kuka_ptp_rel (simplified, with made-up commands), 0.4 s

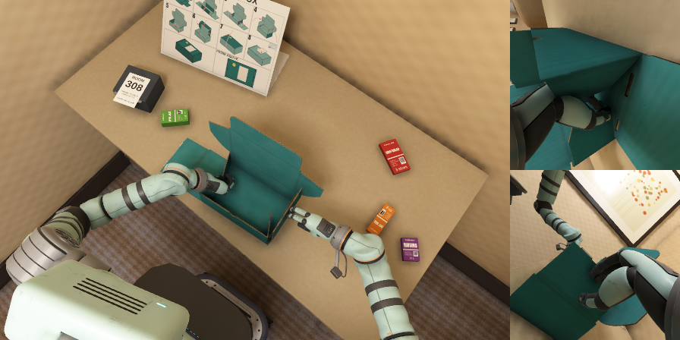R joints 46 53 -60 90 -42 51 69, 440 -78 140, 0 65 -76, 1 76 65, 30, tips 13 18 104, 18 61 105, 4 60 105. L joints 10 33 -25 108 52 -56 -60, 461 177 26, 70 15 -69, -5 99 16, 0, tips 24 -31 104, 22 -40 104, 4 -36 100. Torso joints 285. Base. Camera 175 -142 1144, 30 22 -93, 57 -82 -1

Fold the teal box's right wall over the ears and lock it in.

R: PTP_REL {A1 0.26, A2 -0.43, A3 -0.26, A4 0.19, A5 -0.06, A6 -0.76, A7 0.56}
R: GRIP(30.4)
L: SET_thumb({thumb_x -1.2, thumb_y -0.6, thumb_z 0.0})
L: SET_index({index_x 0.3, index_y -3.3, index_z 1.2})
